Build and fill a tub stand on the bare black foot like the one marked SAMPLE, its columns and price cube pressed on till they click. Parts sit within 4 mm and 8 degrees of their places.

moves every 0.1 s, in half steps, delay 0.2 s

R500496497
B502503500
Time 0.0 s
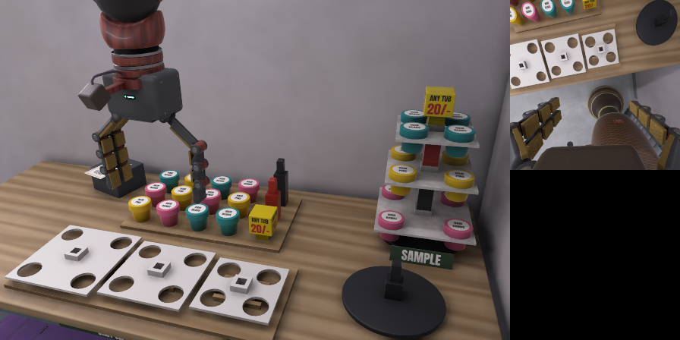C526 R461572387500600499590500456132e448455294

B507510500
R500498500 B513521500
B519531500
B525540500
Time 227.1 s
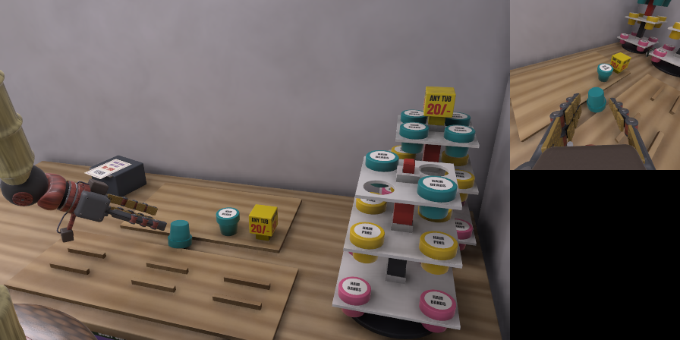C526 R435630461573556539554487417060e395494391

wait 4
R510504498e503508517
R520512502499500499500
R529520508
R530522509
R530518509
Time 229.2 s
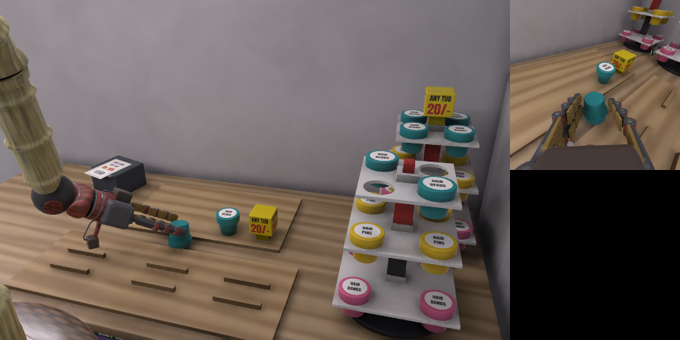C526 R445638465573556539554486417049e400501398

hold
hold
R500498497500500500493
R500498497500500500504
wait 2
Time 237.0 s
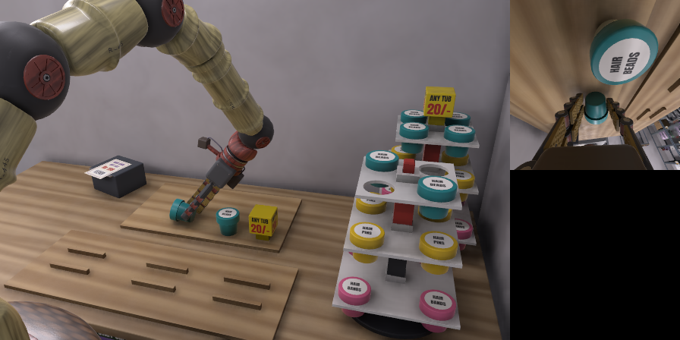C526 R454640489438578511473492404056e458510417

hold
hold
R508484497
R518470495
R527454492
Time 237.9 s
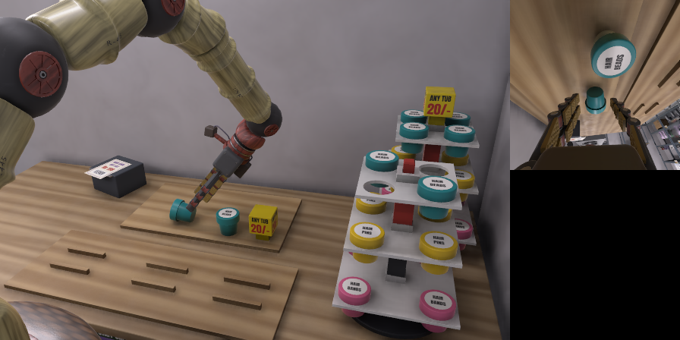C526 R460630488438578511473492404065e460505413

hold
hold
hold
R497480497500500497503
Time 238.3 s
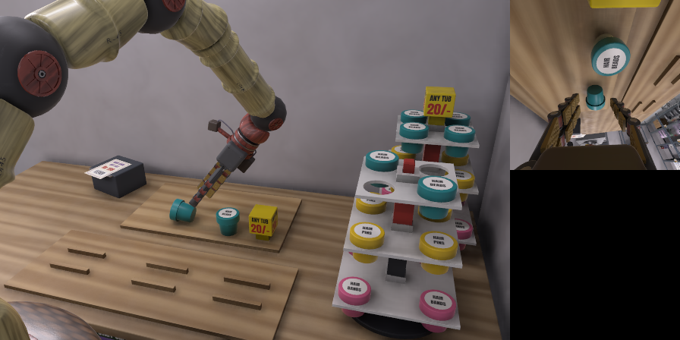C526 R461629488438578511473492404065e460505413

R496466499498500493500
R487466502497500483500
R479482502494500475500
R475492504492498468500
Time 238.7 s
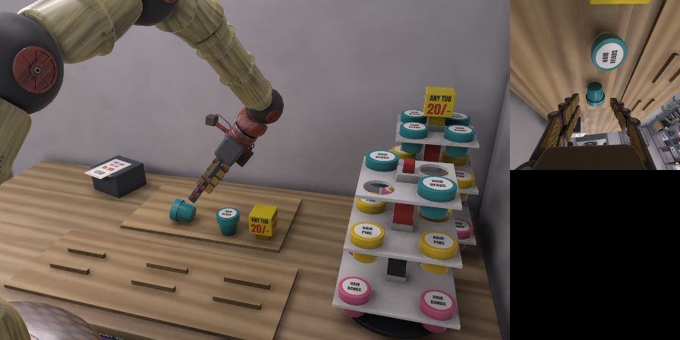C526 R460624488442581510473492404065e456500412

R473496505492498465500
R472498506492498462500
R473498505490498461500
R472496504490498461500
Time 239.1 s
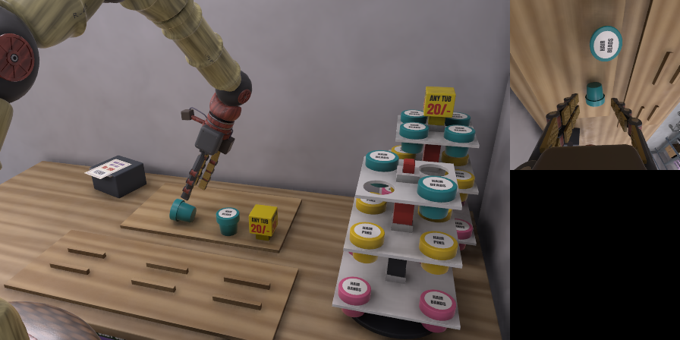C526 R454624490464593504472493404068e444492412

R473496502490498461500
R475496504492498462500
R475498504492500462500
R473496505492500462500
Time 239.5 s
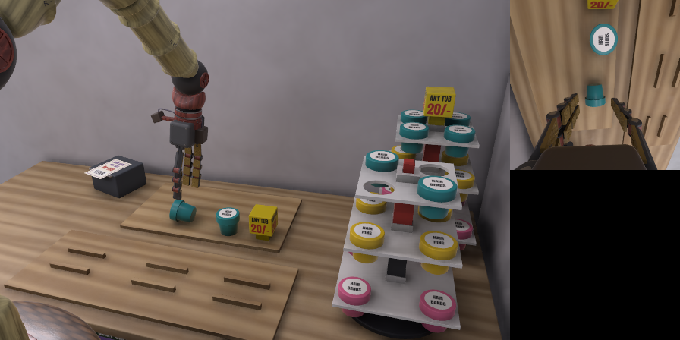C526 R449624491491600497471495404068e431488413

R473494505490498461500
R473494505490498461500
R475496504490498461500
R475496504492498462500
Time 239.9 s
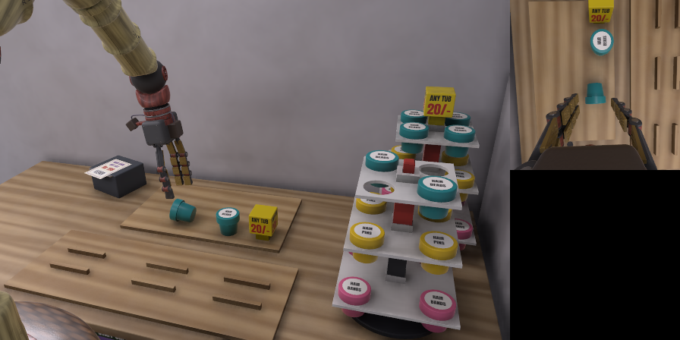C526 R443624492519598491471497404068e419489416

R475498504492498462500
R473496505492498462500
R473498502490500463500
R477502501492500468500
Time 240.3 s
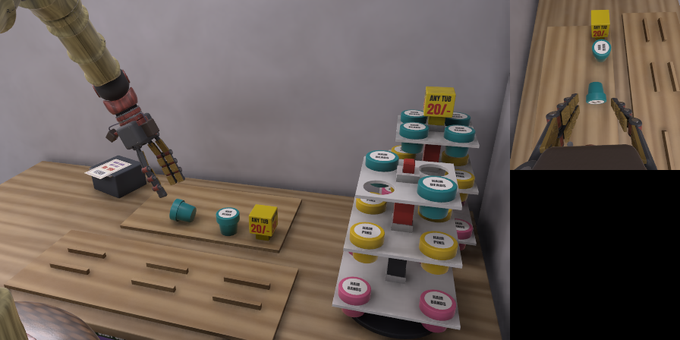C526 R437624494545588486472499404068e407494421

R483510500494498475500
R492520500495498485500
R497522497498500493500
R501514496500500497500
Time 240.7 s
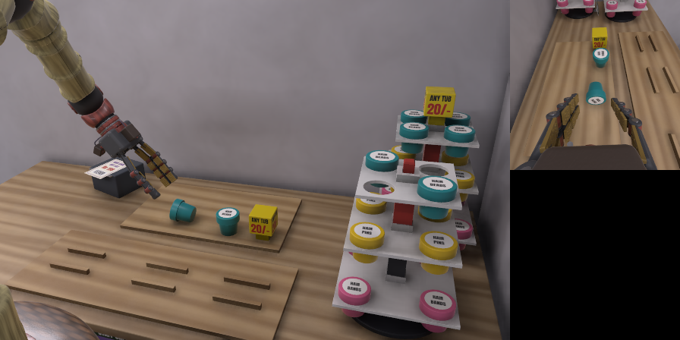C526 R433626495561577482472500404068e399502426

R501502496
hold
hold
hold
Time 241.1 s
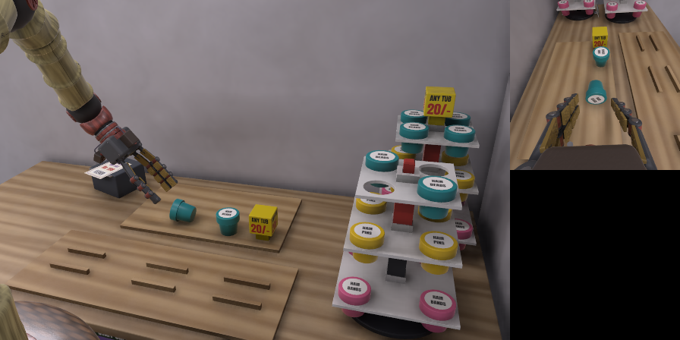C526 R433628495562577482472500404068e399504427

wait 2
R507508493
R512520490
R519530488
R524530489
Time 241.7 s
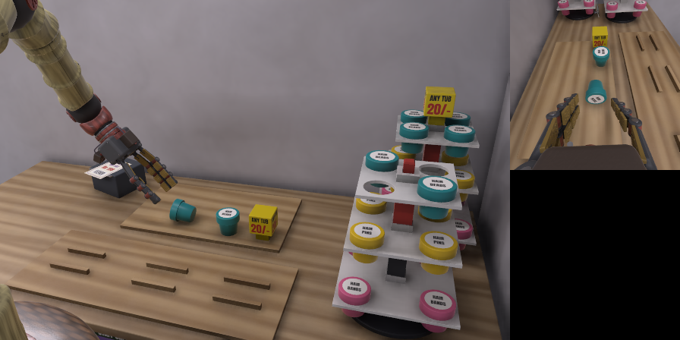C526 R434630494562577482472500404068e399505428

R525530488
R525526488
R522522491
R518516492
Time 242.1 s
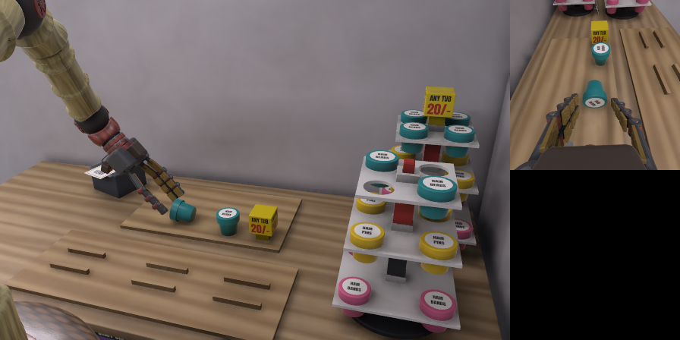C526 R439637492562577482472500404068e402508430

R510508495
hold
R500496497
R500496497500498500486
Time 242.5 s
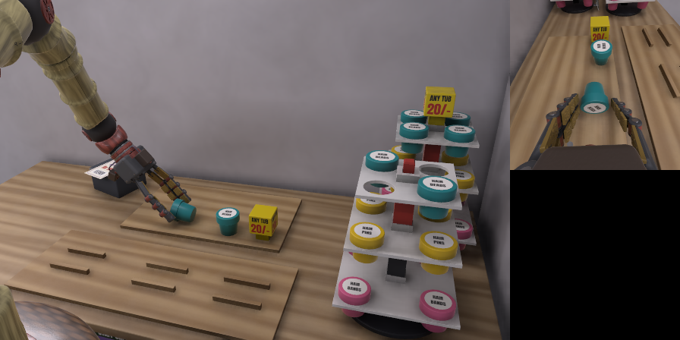C526 R442640492562577482472500404068e403510430

hold
hold
hold
hold
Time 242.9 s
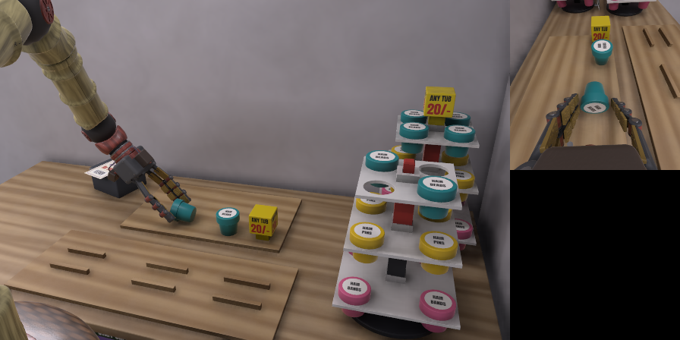C526 R441640492562577483473500404068e403510430

hold
hold
hold
R501478496500500500496
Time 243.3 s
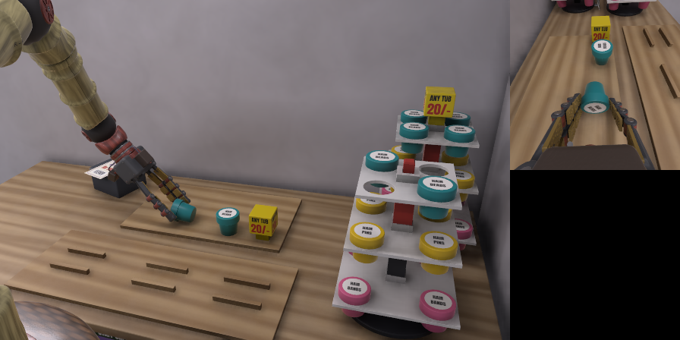C526 R441640492562577483473500404057e403510430

R501460496501500501500
R500442497503500508500
R501442496503502514500
R500458494505502521500
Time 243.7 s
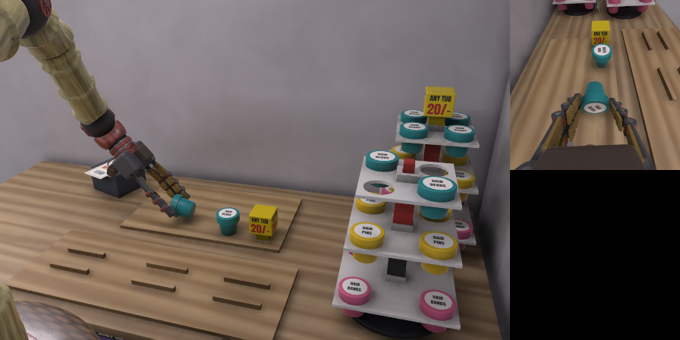C526 R441634491560578484474500404057e404504427

R500484494508500527500
R500496494509500531500
R500498494510500537500
R498498493511500538500
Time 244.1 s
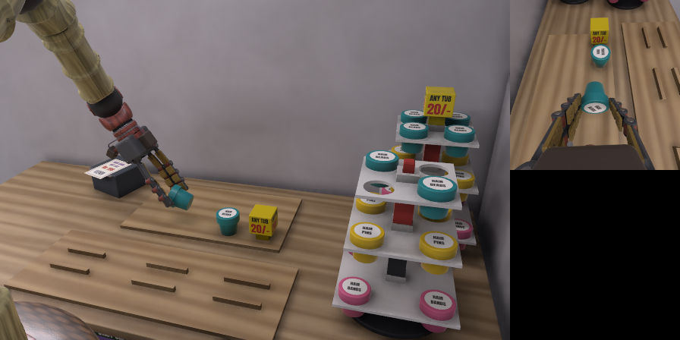C526 R441630491545588487473500404057e409495421

R500498492512500539500
R498496493512500539500
R500496494510500539500
R500496494510500539500
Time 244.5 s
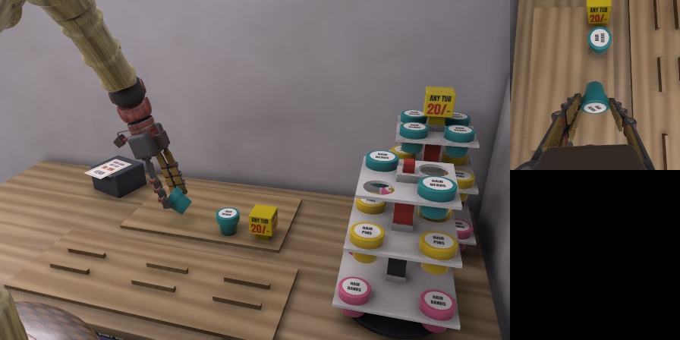C526 R441630490519598495473500404057e418489416

R498498493511500538500
R498496493511500538500
R497496492510500539500
R498496493511500541500
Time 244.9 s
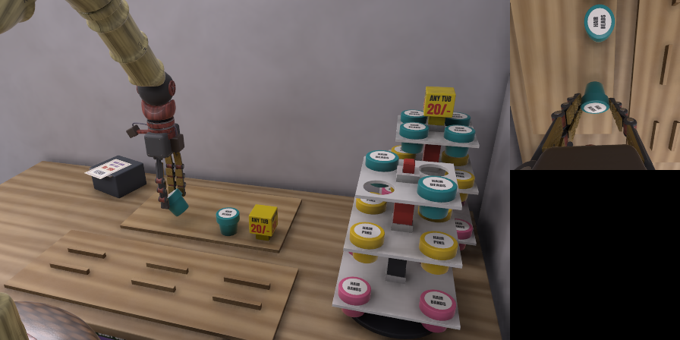C526 R441630489493600502473500404057e427487412

R498498493512500539500
R500496494512500539500
R498496493511500538500
R498496493511500538500
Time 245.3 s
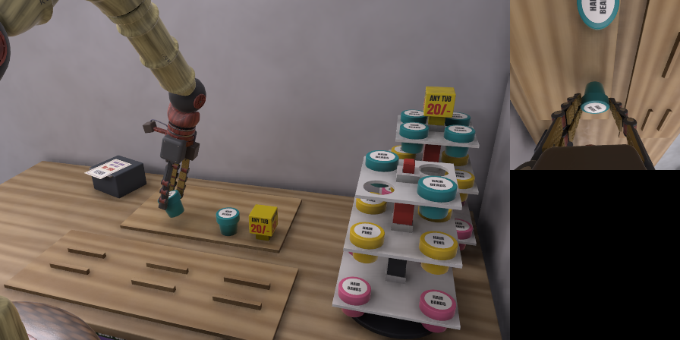C526 R440629489466593510473500404057e437490411

R498498493510500537500
R498498493508500529500
R497502494506500522500
R498508496505500515500
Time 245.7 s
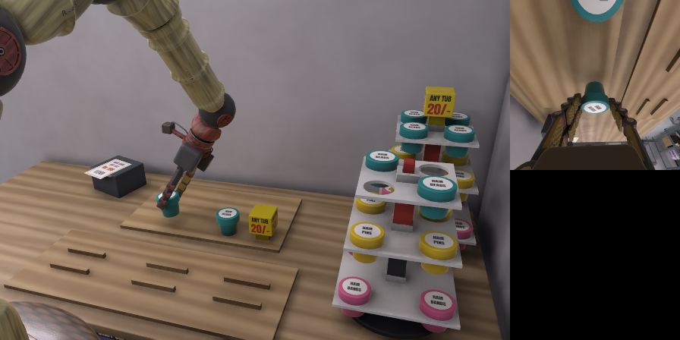C526 R440629488444582515473500404057e446495411

R500514497502500510500
hold
R500502497501500501500
hold
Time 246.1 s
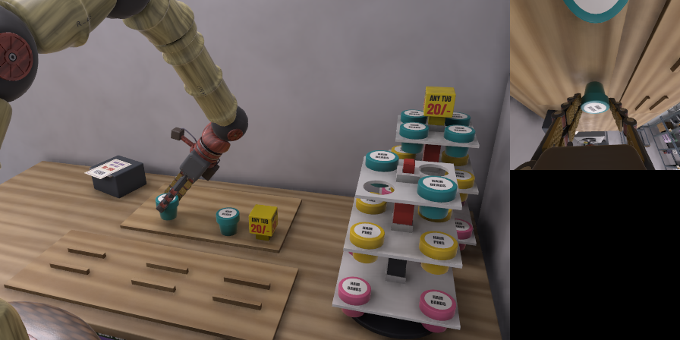C526 R440632488438577517473499404057e450500413

hold
hold
hold
hold
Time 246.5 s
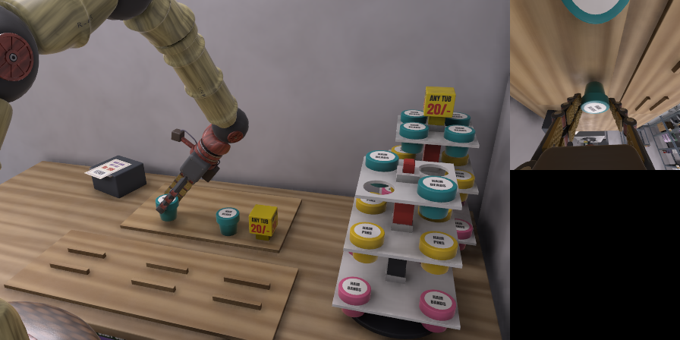C526 R440632488438576517473500404057e450500413

R501498496499500499500
R501502496498500496500
R500506497500500494500
R501508499498500493500
R501508499
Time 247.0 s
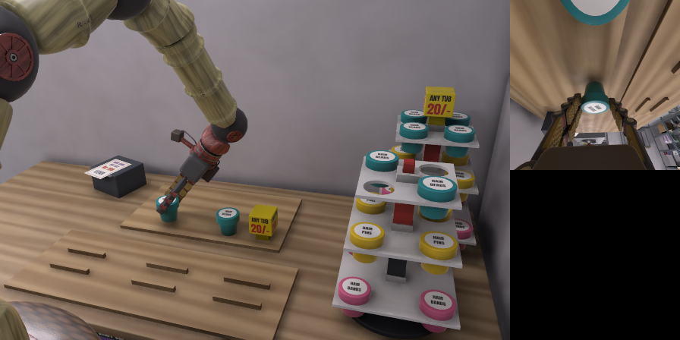C526 R440633488440578517473500404057e449500413

R500508497
R500508497
R501508499
R501506499
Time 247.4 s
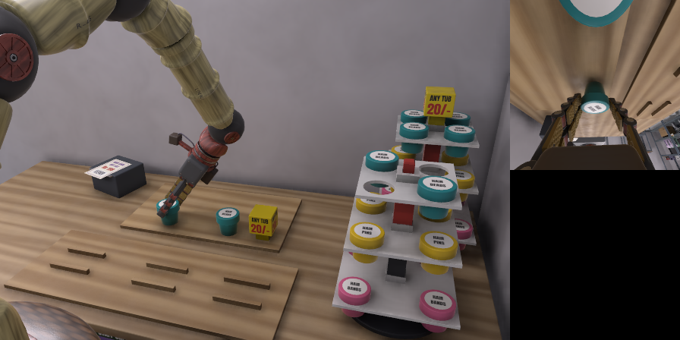C526 R440636488441579516473499404057e449501414

R500496497
R500496497
hold
hold
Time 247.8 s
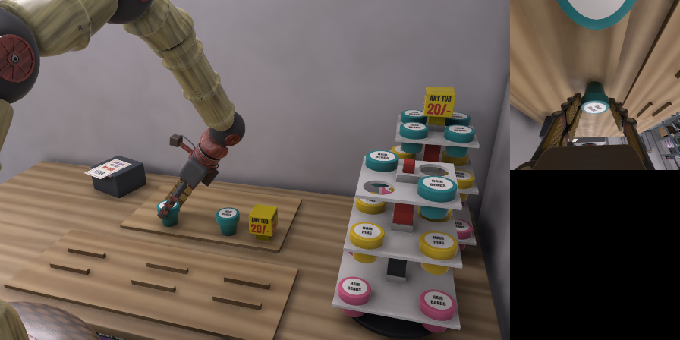C526 R440636488441579516473500404057e449501414

hold
hold
R500496497500500500515
hold
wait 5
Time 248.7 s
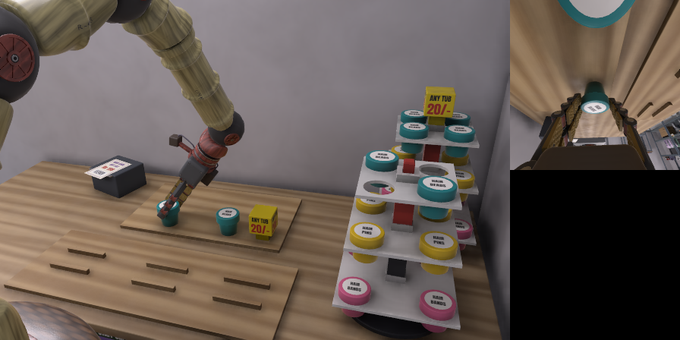C526 R440636488441579516473499404062e449501414

hold
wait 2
R508482494
R520466491
R529446489500498497500
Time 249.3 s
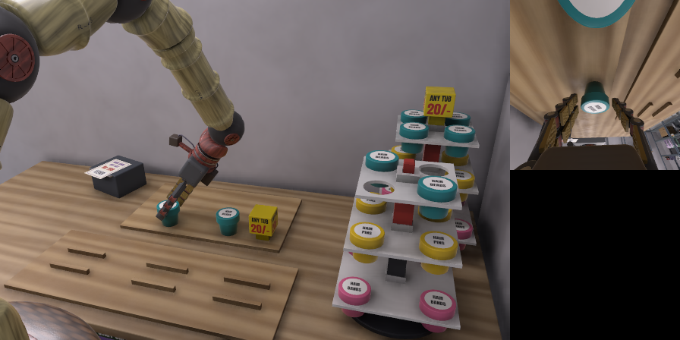C526 R440636488441579516473499404072e449500414

R531440488500494494500
R520454491501490490500
R504476496501486484496
R493492499501480479500
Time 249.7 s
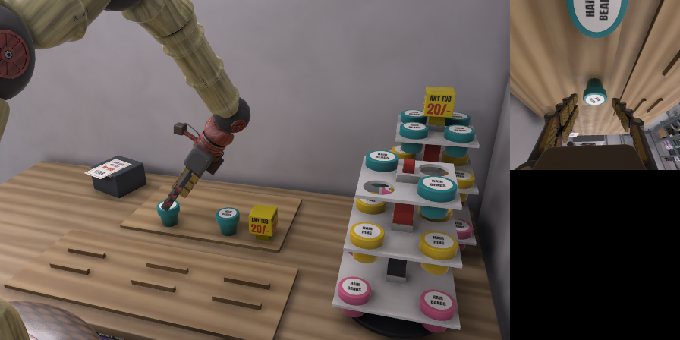C526 R446626486443581515475501403072e449494409

R490494502501476476500
R489494500501476473500
R489494500502476472500
R487494499502474472500
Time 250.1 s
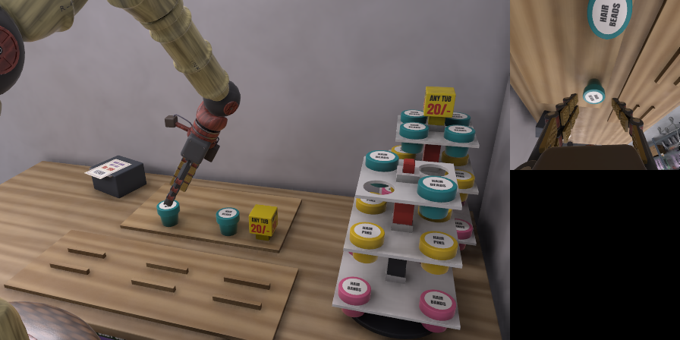C526 R444625486454589508490504401068e442490409

R490494499501474473500
R492494500501474473500
R490496499501474473500
R489494500502476472500
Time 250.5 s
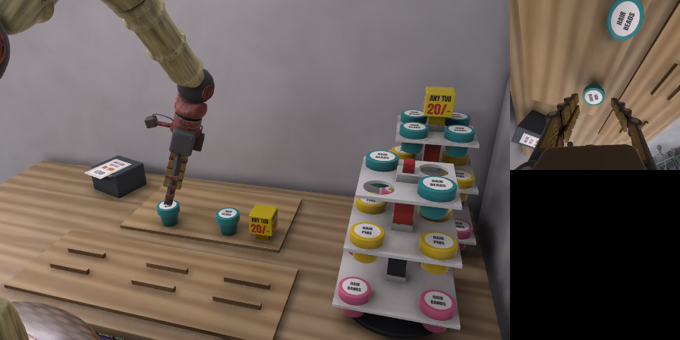C526 R442624487472596502510505401068e434487410

R489494500502476472500
R492496500501478476500
R493500499501482482500
R497508500501488487500
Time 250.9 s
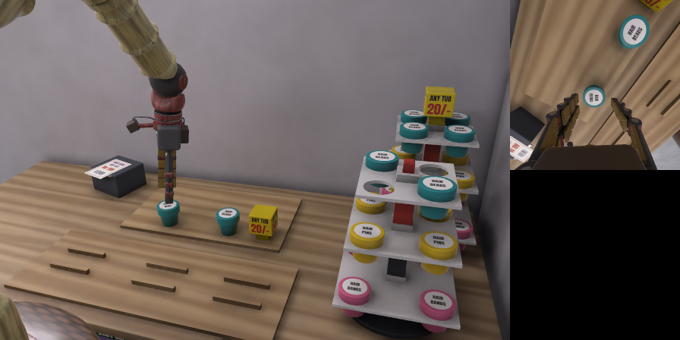C526 R439624487492600500528502404068e426484409

R499514499501494493500
R500510497500498497500
hold
hold
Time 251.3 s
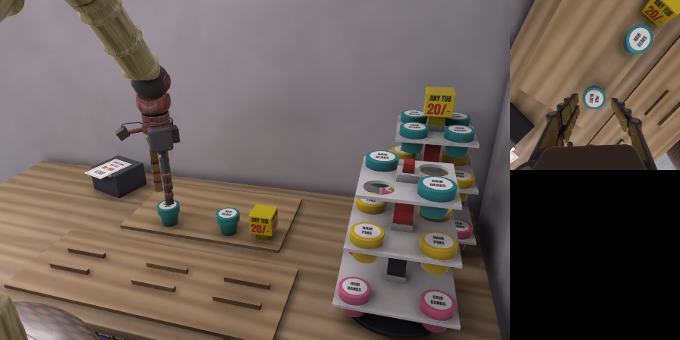C526 R439626488500600500535500407068e423485410

hold
hold
hold
hold
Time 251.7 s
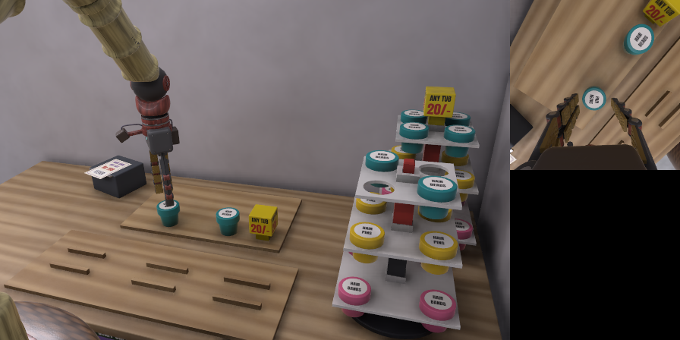C526 R439626488500600500536500407068e423485410

hold
R501506499
R501518499
R501528499
R500528497
R500520497
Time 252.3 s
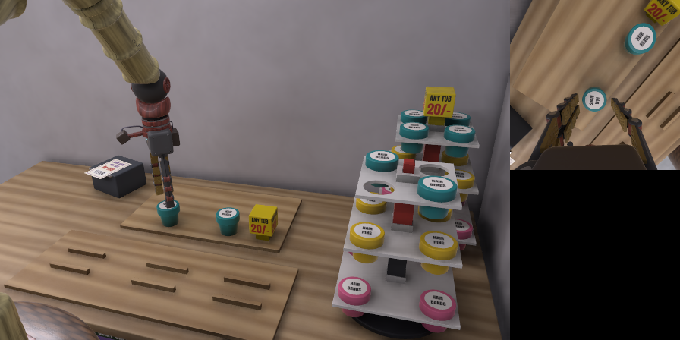C526 R439629488500600500536500407068e424487412

R500510497501498499486
R501504496
R501502496500500500500
hold
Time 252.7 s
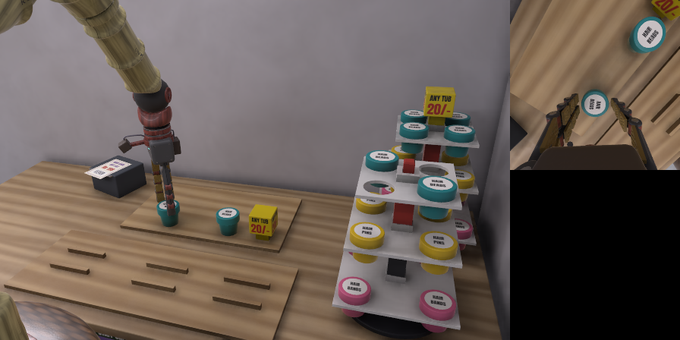C526 R439634488500600500536500407068e424489414

hold
hold
hold
hold
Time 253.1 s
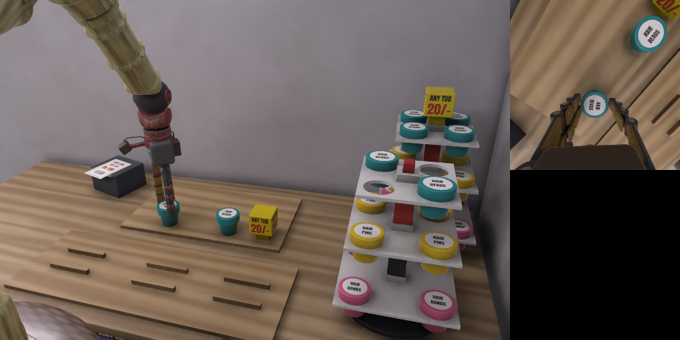C526 R439634488500600500536500407057e424490414

R500478497500500500496
R503458494
R518430484500494500500
R536416468500486500500
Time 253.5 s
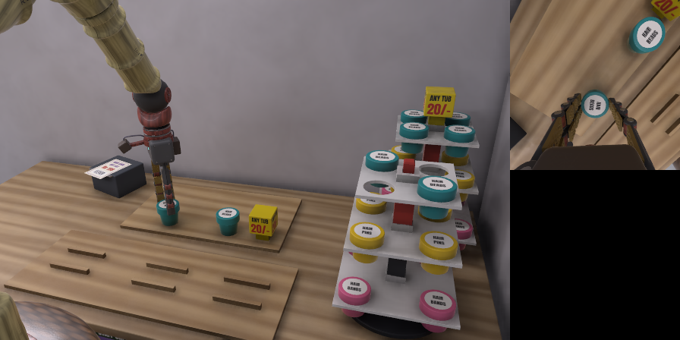C526 R439631488500600500536500407057e424487412

R555412456500476500500
R568422446500466500500
R575430441500460500500
R579434440499454499500
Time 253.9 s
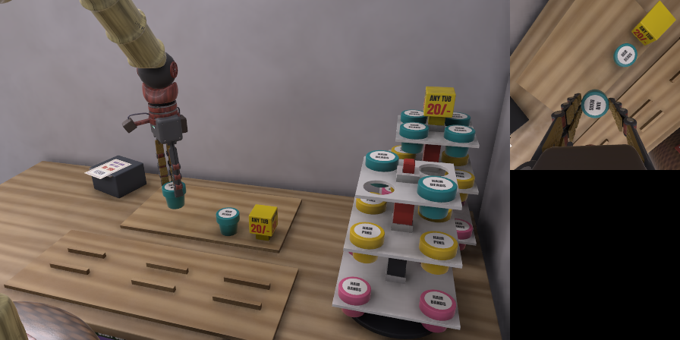C526 R449614480500600501551501414057e427477400

R580438438497448497500
R582440437499444499500
R582444434497438500500
R584444434499434499500
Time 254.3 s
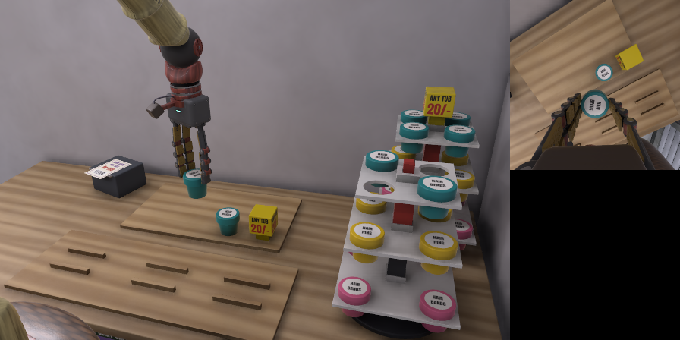C526 R466601468500600501578501438057e432469388

R586448432497432497500
R586448432497430497500
R584450434499428499500
R586450435499426499500
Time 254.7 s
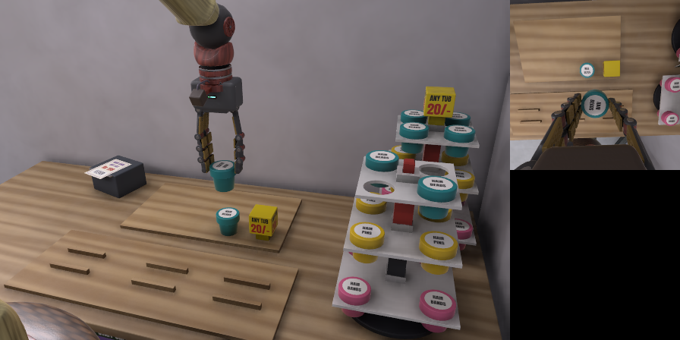C526 R483591454500600500598500482057e436464378

R586450432499426499500
R586450432499426499500
R586452432499428499500
R584452434497428497500
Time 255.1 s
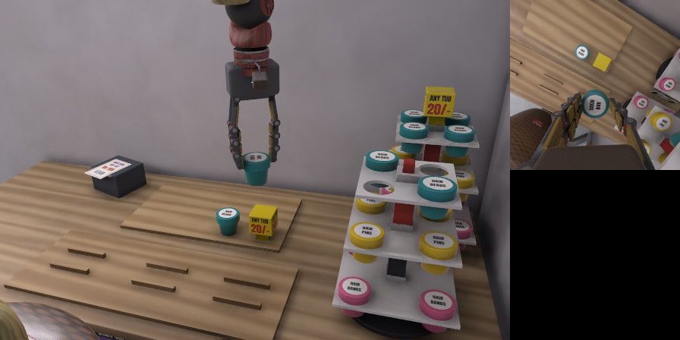C526 R501581441499600501594500535057e439462370

R586452435497430497500
R587454434499432499500
R586456432499436499500
R586458432499440499500
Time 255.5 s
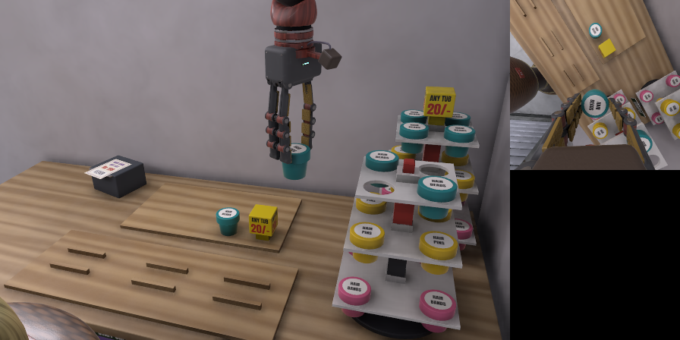C526 R519571428499600500565500576057e444461364

R586460432500444497500
R584466434500448497500
R576478440499458499500
R564488450499470499500
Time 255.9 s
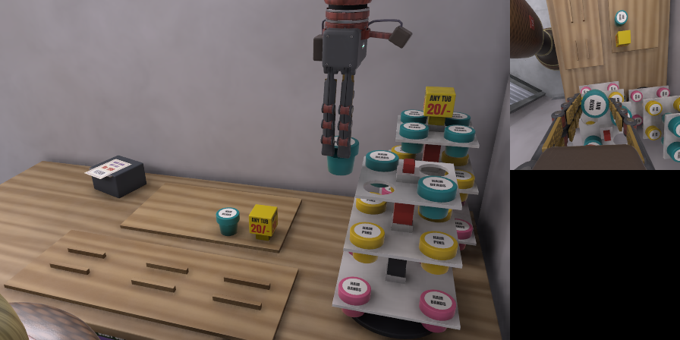C526 R538564414500600501529499596057e451462360

R540504466499482499500
R519512482499490499500
R504508493
hold
